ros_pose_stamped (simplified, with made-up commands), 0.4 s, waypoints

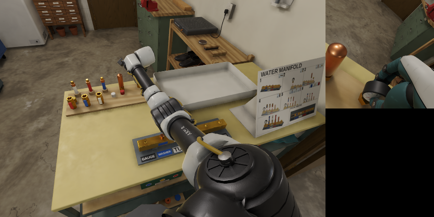R 629 -559 71, 5 -3 -100, 84 -54 5, 17, tips 15 30 124, 24 62 125, 6 63 125, -10 40 63, -21 39 56. Base. Head -50 44. Camera 77 -68 605, 41 -55 -73, -76 -64 5
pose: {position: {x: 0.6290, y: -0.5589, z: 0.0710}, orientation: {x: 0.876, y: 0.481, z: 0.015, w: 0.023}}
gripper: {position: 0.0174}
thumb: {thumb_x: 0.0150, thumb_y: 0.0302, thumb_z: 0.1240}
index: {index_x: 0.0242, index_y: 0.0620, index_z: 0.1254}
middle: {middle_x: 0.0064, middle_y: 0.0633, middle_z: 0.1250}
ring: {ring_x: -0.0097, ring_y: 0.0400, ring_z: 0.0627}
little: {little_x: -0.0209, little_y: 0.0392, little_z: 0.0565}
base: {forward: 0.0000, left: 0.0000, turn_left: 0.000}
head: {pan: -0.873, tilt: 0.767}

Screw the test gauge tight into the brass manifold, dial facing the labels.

pose: {position: {x: 0.6218, y: -0.5419, z: 0.1279}, orientation: {x: 0.878, y: 0.478, z: 0.010, w: 0.021}}
gripper: {position: 0.0029}
thumb: {thumb_x: 0.0163, thumb_y: 0.0441, thumb_z: 0.1203}
index: {index_x: 0.0230, index_y: 0.0550, index_z: 0.1230}
middle: {middle_x: 0.0061, middle_y: 0.0575, middle_z: 0.1231}
ring: {ring_x: -0.0097, ring_y: 0.0400, ring_z: 0.0587}
little: {little_x: -0.0209, little_y: 0.0397, little_z: 0.0537}
head: {pan: -0.872, tilt: 0.767}
